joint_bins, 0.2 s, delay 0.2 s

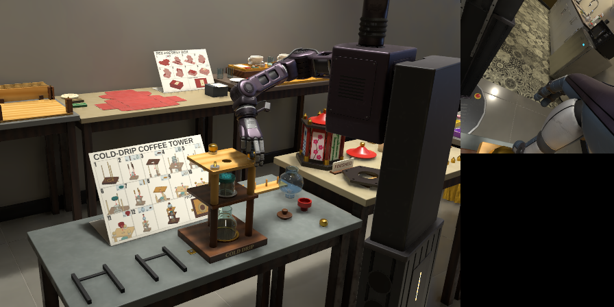R joints 85 15 -104 100 120 -61 -73, 328 79 309, -1 0 -100, -82 57 1, 60, tips 15 8 104, 20 81 106, 5 81 106, -8 34 56, -18 33 50. Torso joints 794. Base. Camera -463 1128 777, 61 -72 -33, -76 -65 3

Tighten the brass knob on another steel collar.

127 123 128 125 127 129 130 169 127 143 132 128 118 128 128 119 128 128 128 128 128 128 128 128 128 128 128
